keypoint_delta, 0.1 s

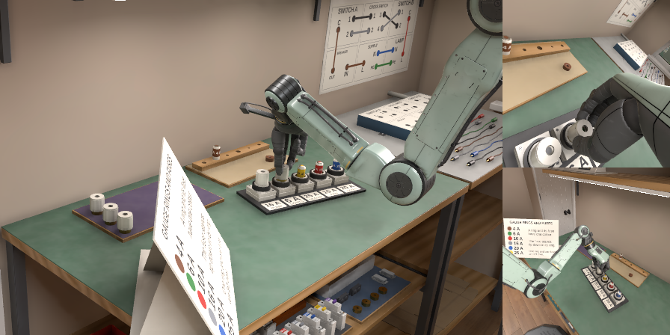R 135 637 1569, 0 100 1, 37 -1 93, 26, tips 20 33 148, 31 77 150, 8 78 149, -13 52 67. Base. Camera 723, 3 38 92, 100 -8 0

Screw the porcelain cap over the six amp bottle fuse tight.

R500499501505500514500501484t501518495i498492498m499491497r500500500 B500500500
